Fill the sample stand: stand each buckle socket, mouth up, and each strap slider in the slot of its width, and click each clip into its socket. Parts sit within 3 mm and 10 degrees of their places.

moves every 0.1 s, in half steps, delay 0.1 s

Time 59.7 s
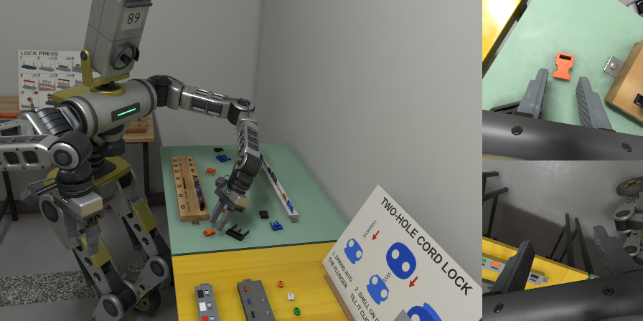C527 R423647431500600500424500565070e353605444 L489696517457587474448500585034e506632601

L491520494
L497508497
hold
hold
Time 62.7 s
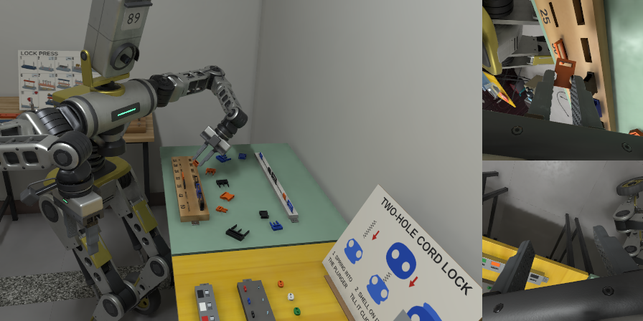C527 R423647431500600500424500565070e353605444 L467678596436573475573547451020e472619672

L471506602438572486500e421464540
L472508600438570486500e426472531
L474510590441564487500
L478510579449554489500
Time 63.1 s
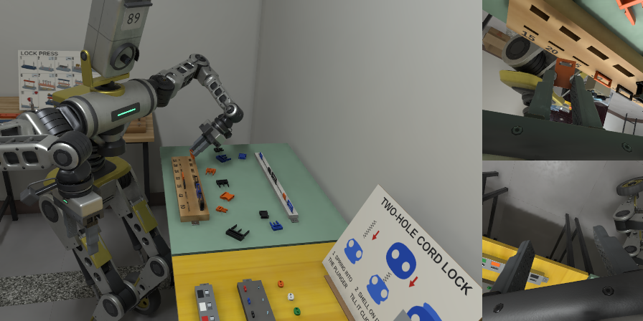C527 R423647431500600500424500565070e353605444 L461680617431569476540509409020e456611679

L483518558463540492500
L490526537475526494500
L496526518486514497500
L501518506
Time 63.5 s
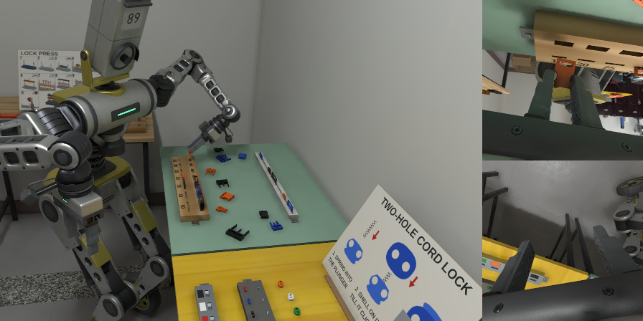C527 R423647431500600500424500565070e353605444 L459684626429566477521488403020e453610680

L500510500
hold
hold
hold
L502506498
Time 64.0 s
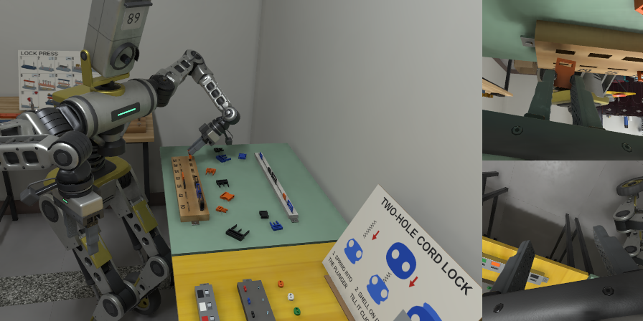C527 R423647431500600500424500565070e353605444 L459686626429567477520488403020e453610680

L502510498
L500512500
L500510500
hold
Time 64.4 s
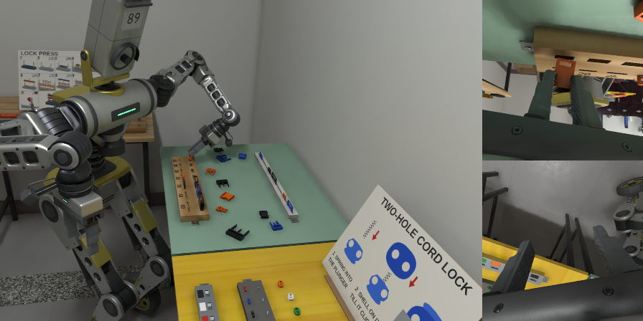C527 R423647431500600500424500565070e353605444 L459688626429567477520488403020e455611680

L500504500
L495504503
L491504504
L495504505504500511500
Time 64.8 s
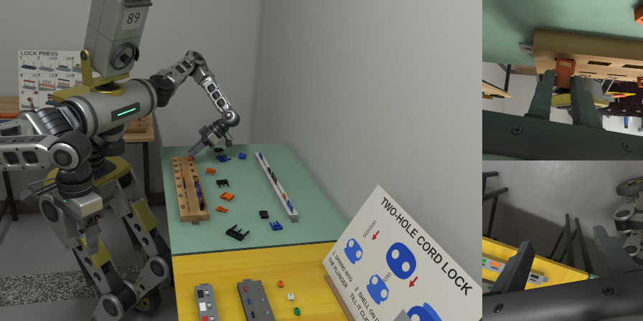C527 R423647431500600500424500565070e353605444 L458688626429567477520488403020e454610680

L502504500507500522500
L504504499508500528500
L504506499509500525500
L504508499506500518500
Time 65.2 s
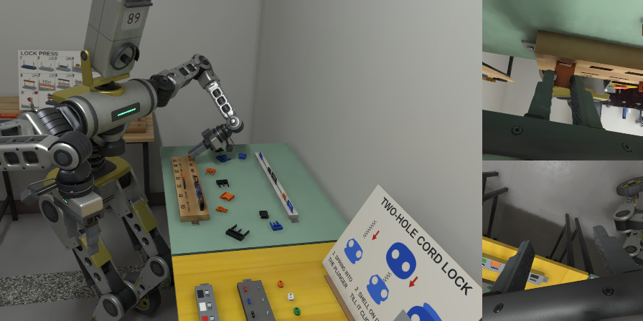C527 R423647431500600500424500565070e353605444 L459689626419555480522497402020e463615677

L504508499504500511500
L502510498501500506500
L500508498
L500506500
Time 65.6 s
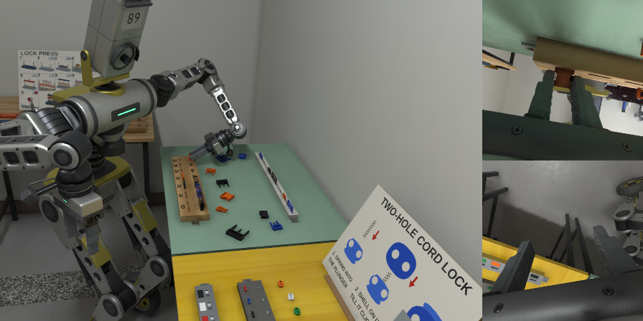C527 R423647431500600500424500565070e353605444 L459691626416550481522499402020e467617675

hold
hold
L500500500500500500500
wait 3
L500502500500500498510
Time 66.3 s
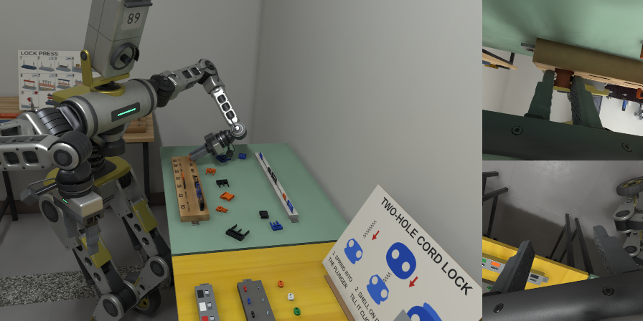C527 R423647431500600500424500565070e353605444 L459691626415550481522499402020e467617675

L502500500500500498509
L510490502
L518478504
L525468506504500499500
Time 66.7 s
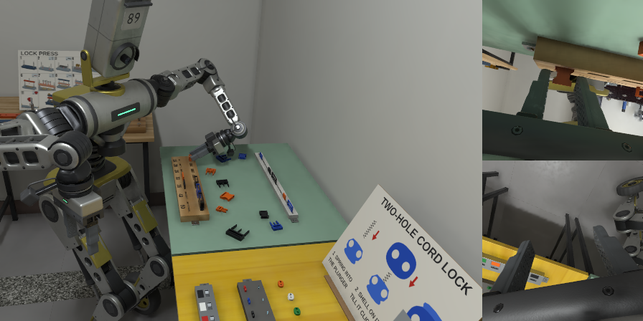C527 R423647431500600500424500565070e353605444 L461689626416551481522499402029e466617676

L531466507509498496500
L537478510521494490500
L540496513535490481500
L549508517552482471500
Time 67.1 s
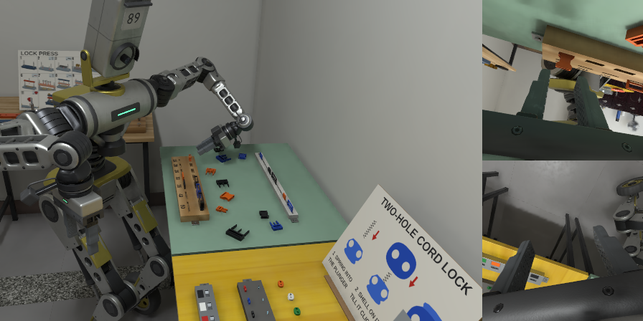C527 R423647431500600500424500565070e353605444 L469684628421559486526512404029e465615676

L563510520566476461514
L574510525572468453500
L580508528571462446500
L582506528568458441500
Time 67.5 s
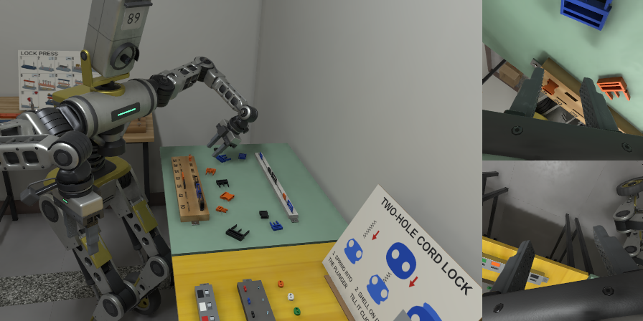C527 R423647431500600500424500565070e353605444 L484686633446584507555542428043e465615676

L582504528565456437500
L582504528558454433500
L580502526553454430500
L572500524543460436500
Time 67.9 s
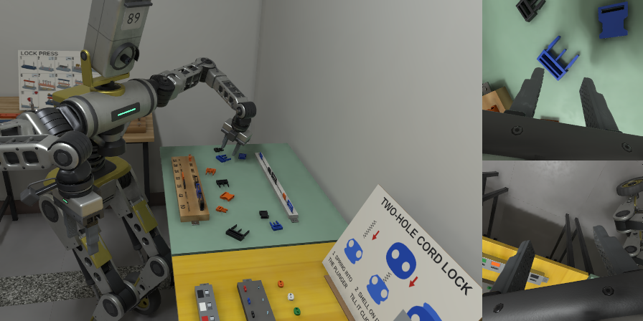C527 R423647431500600500424500565070e353605444 L501687639483592535591528469043e468616675

L559498519531468443500
L542498515522478458500
L525498508512486474500
L512500503505494487500
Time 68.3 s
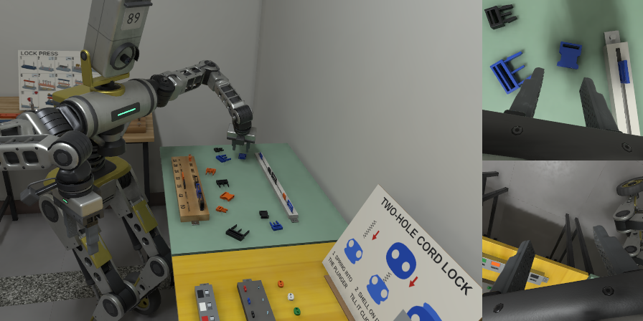C527 R423647431500600500424500565070e353605444 L511687642504587549599501489043e471618673

hold
hold
hold
L501506504
L502512509
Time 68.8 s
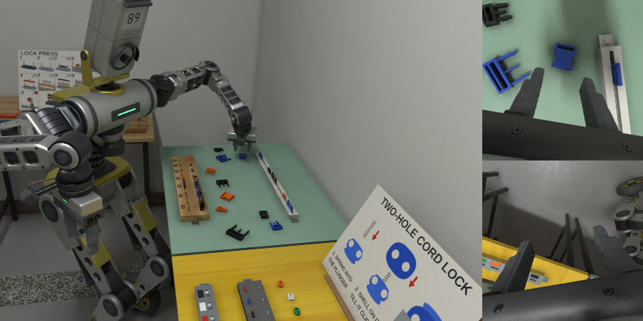C527 R423647431500600500424500565070e353605444 L511687642506587550599499489043e471618673

L502526517
L502536521502500502500
L501542525
L503540523
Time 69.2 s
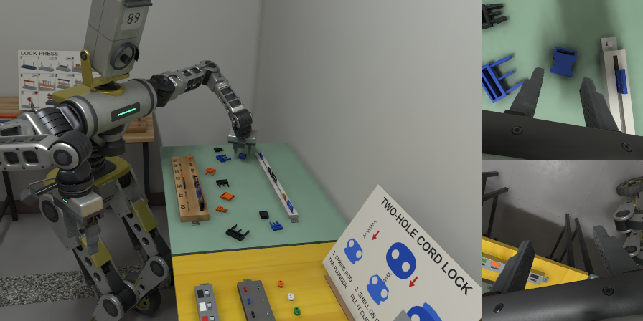C527 R423647431500600500424500565070e353605444 L512693646505586550599500490043e471618673

L502530517
L502518509
L501508504
hold
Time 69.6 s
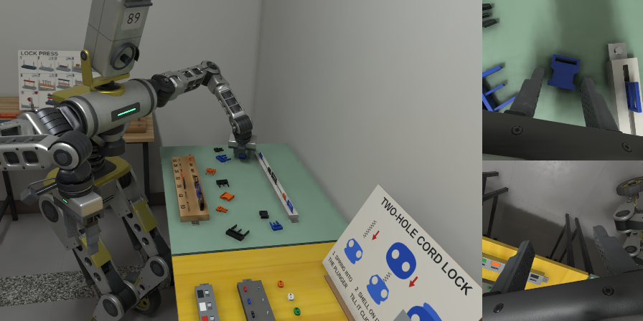C527 R423647431500600500424500565070e353605444 L512698649505586550599500490043e471618673

hold
L498500500500500500460
L500500500500500500460
L500500500500500500469
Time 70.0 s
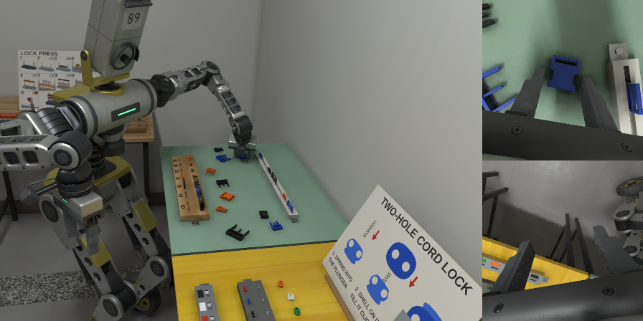C527 R423647431500600500424500565070e353605444 L512699649505586550599500489031e471618673

hold
hold
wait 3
L500488498
L499472496
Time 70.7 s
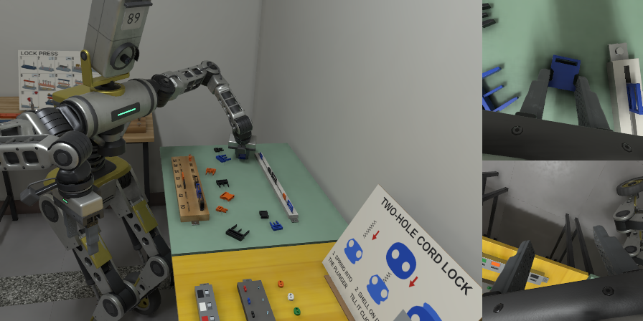C527 R423647431500600500424500565070e353605444 L512698649505586550599500489031e471618673

L496456491498502502500
L489448485496506507500
L476460472489514520500e490498508
L462476461482522533500e491502504
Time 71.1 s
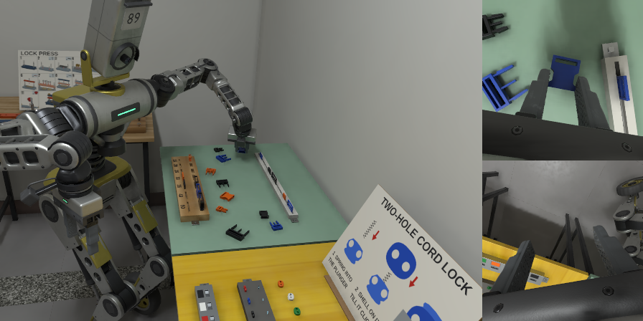C527 R423647431500600500424500565070e353605444 L509689646502588547599507484031e468616675

L444488447471532547500e495502503
L428492435463542555500
L420492427454548559500
L417490424446550558500
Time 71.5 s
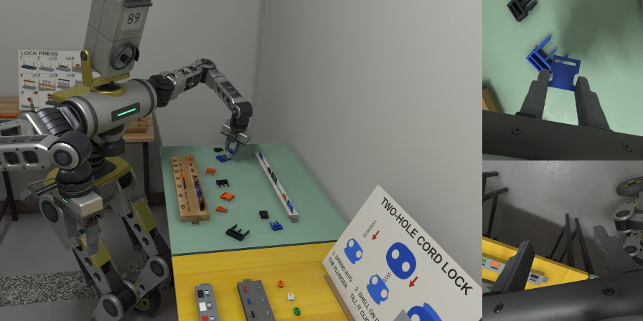C527 R423647431500600500424500565070e353605444 L495686633477594526581533452031e467616675

L415488420441550554500
L414486419435548551500
L415484422432546546500
L420484425429542542500
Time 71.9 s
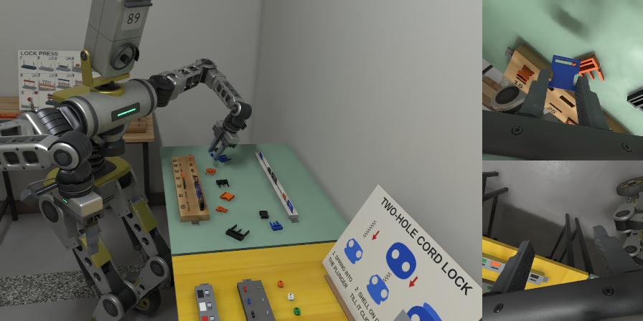C527 R423647431500600500424500565070e353605444 L477683616448585499544526414031e468616675

L430488435437536533500
L444494447447526525500
L463506465462516516500
L478516479477510509500
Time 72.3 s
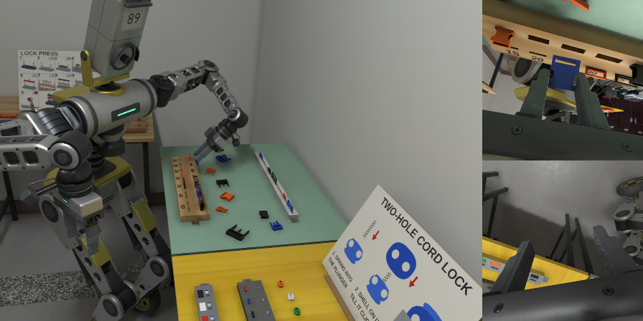C527 R423647431500600500424500565070e353605444 L465682605430569481523496403031e470618674

L490520490489504504500
L497516497
hold
hold
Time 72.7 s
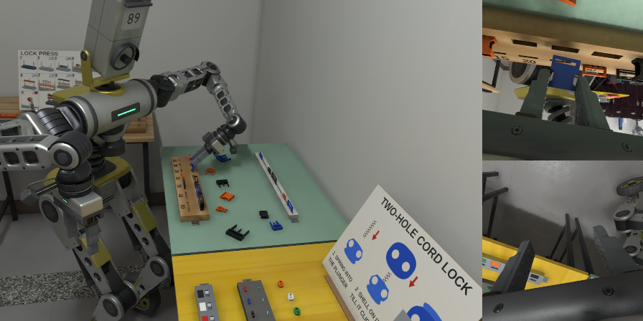C527 R423647431500600500424500565070e353605444 L464685604429567479521492403031e471619673

L502502500
hold
hold
L500504500500502500500
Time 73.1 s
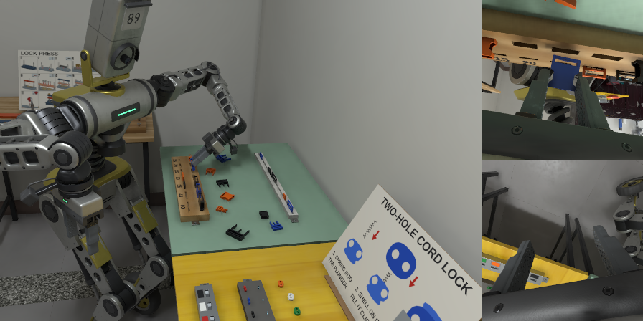C527 R423647431500600500424500565070e353605444 L464685604429567479521492403031e471619673

L498510500498502498500
L498512500
L500510500
L500506500
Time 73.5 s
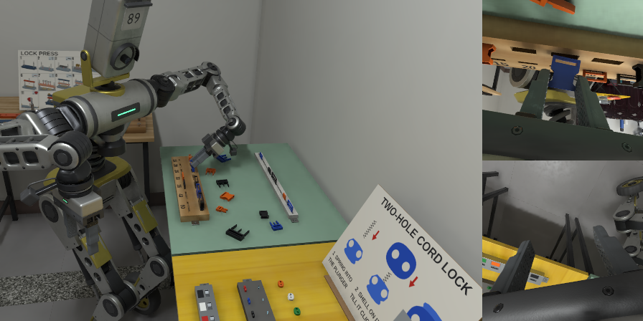C527 R423647431500600500424500565070e353605444 L464687604429567479520491402031e472619673

L500504500
L495504503
L490504506502500502500
L493506505502500511500
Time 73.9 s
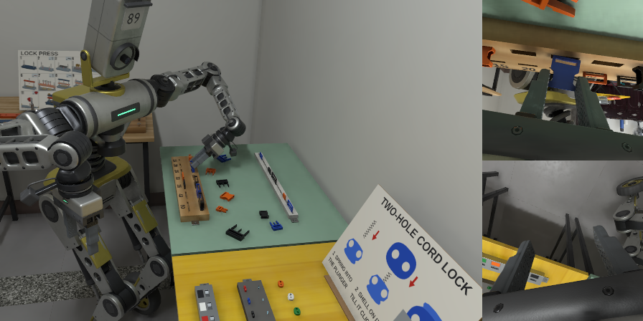C527 R423647431500600500424500565070e353605444 L463688604429567479520491402031e471619673

L502504502503500521500
L504506501504500528500
L504506501505500526500
L504508499504500519500
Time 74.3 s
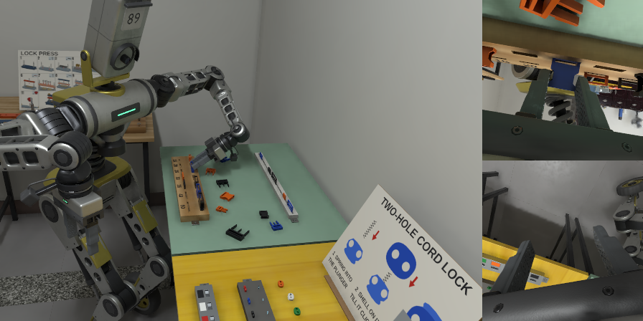C527 R423647431500600500424500565070e353605444 L464689604419555480522497402031e477623669

L502510498503500513500
L502510500
L502508500
hold
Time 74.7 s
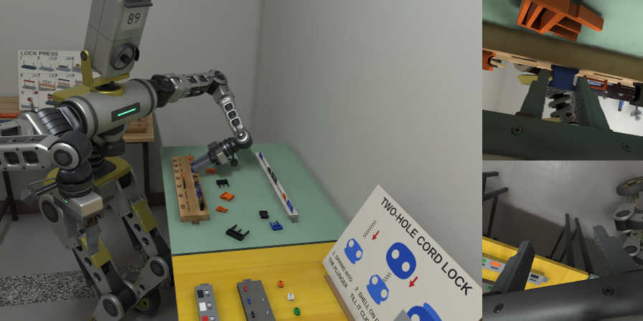C527 R423647431500600500424500565070e353605444 L464690604416550481522499402031e479625668

L500504500
hold
hold
L500500500500500500500
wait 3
L500500500500500500510
L500502500500500498508
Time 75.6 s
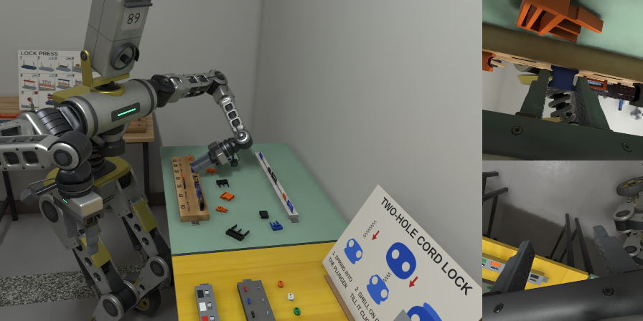C527 R423647431500600500424500565070e353605444 L464690604416550481522499402039e479626667

hold
L500502500
L502498500
L510486502
L520474502
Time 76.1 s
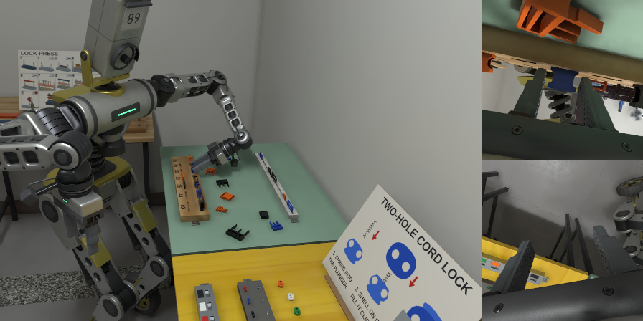C527 R423647431500600500424500565070e353605444 L465690604416551481522499402039e478625668

L528466502
L530468494497502493500
L528482476494504480500
L529498453493506468500
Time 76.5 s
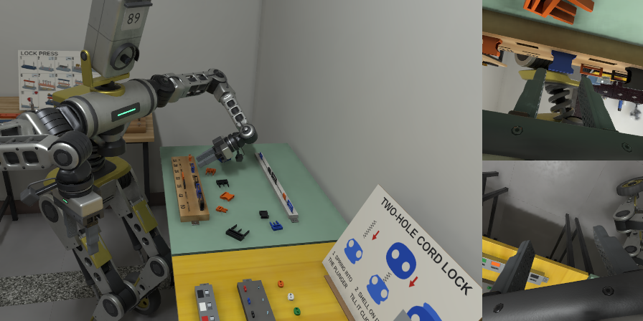C527 R423647431500600500424500565070e353605444 L470684603418554481521497402039e479624668

L535508428489510450500
L541512409485514437495
L543510399486518427500
L543510397489522422500
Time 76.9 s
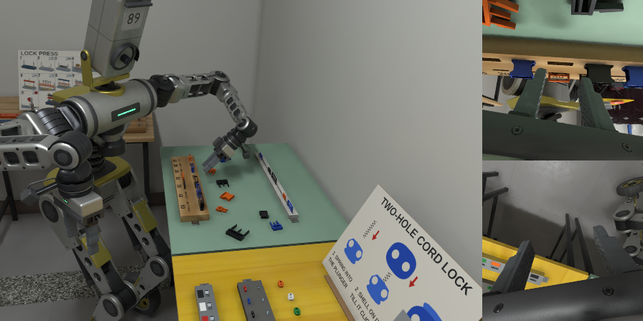C527 R423647431500600500424500565070e353605444 L478686587442579481508483402034e485627662

L539508400493524421500
L532504403495524421500e561516419
L524502409499526422500e562518397
L518500418502524427500
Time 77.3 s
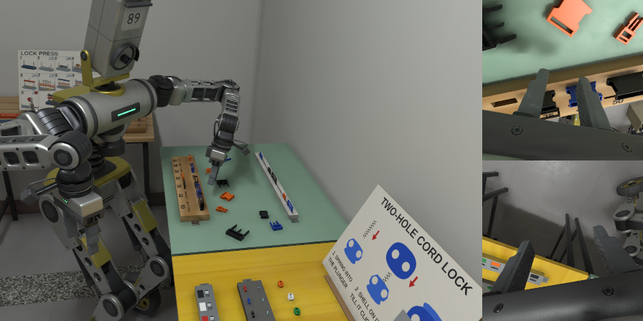C527 R423647431500600500424500565070e354605444 L485687566492598483479481404034e497631645

L511498431504520435500
L507496448505516450500
L503496466503510466500
L502498482502506480500
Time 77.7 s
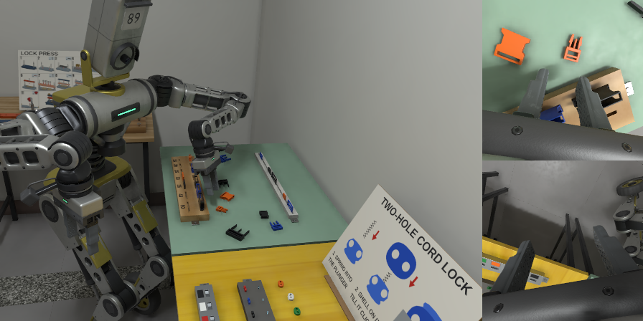C527 R423647431500600500424500565070e353605444 L487686553531594484461497408034e504635624

L500500492
hold
hold
L504506501
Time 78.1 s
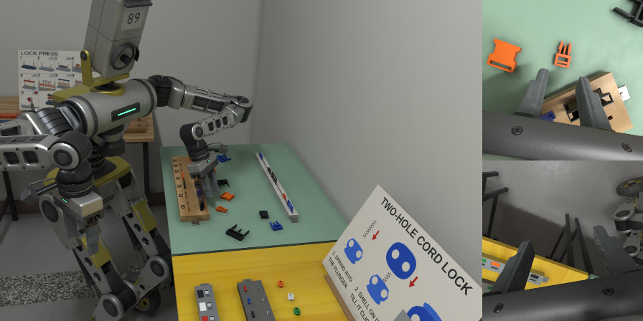C527 R423647431500600500424500565070e353605444 L487686551536592484459500409034e505635622

L506514499500502500500
L511528496
L513538495
L516544493
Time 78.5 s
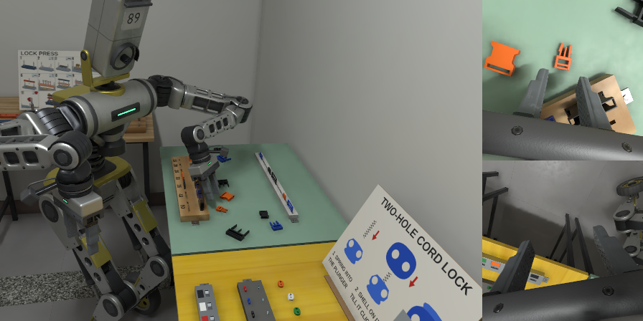C527 R423647431500600500424500565070e353605444 L489690551536592484459500409034e504637623

L516542493
L512532494
L507520495
hold
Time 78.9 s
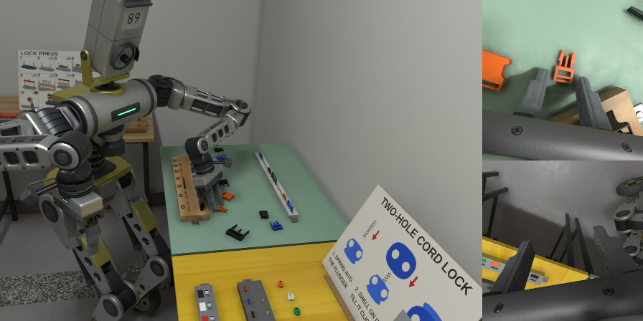C527 R423647431500600500424500565070e353605444 L492698549536592484458500409034e503640623

L502502500
hold
L500500500500500500466
hold
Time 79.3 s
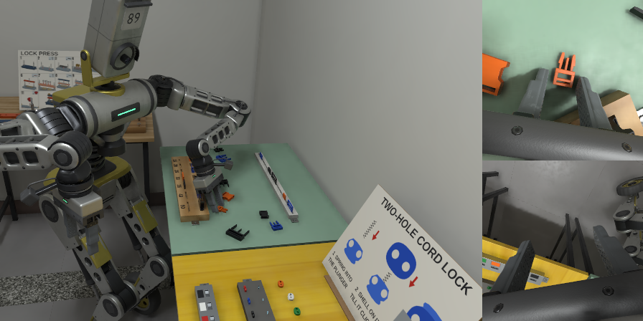C527 R423647431500600500424500565070e353605444 L492699549536592484458500409031e503640623

hold
hold
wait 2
L498488500
L498474502
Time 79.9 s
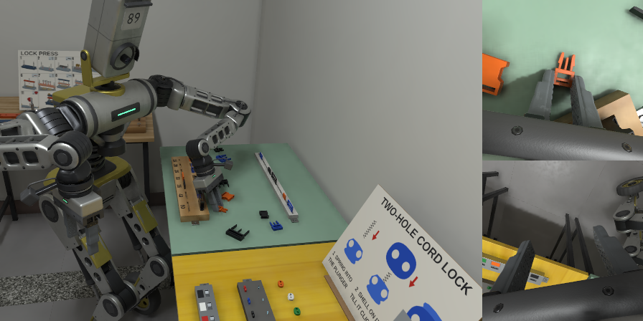C527 R423647431500600500424500565070e353605444 L492698549536592484458500409021e503640623

L497456505500500502500
L495446511501498506500
L497456524498494516500
L498474538497490524500
